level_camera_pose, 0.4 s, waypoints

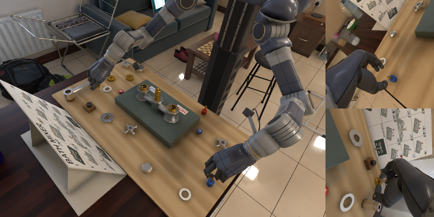R -254 628 707, -47 87 16, -36 -3 -93, 9, tips 18 30 107, 18 63 108, 6 44 66, -10 41 59, -22 41 54. L 219 601 303, -1 100 -1, 97 2 23, 32, tips 15 -23 125, 24 -70 125, 6 -70 125, -10 -40 66, -22 -39 60. Base. Camera 713, 5 73 68, 100 -7 0
R436657427453587516464497407009t500500500i500500500m500500500r500500500l500500500 L555650326499600499597502523032t500500500i500500500m500500500r500500500l500500500 B500500500

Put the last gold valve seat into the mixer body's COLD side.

R463649424452587515466497406000t500505497i501493497m500500498r499501498l500501498 L555655326498600499596502529032i500500501r500500499
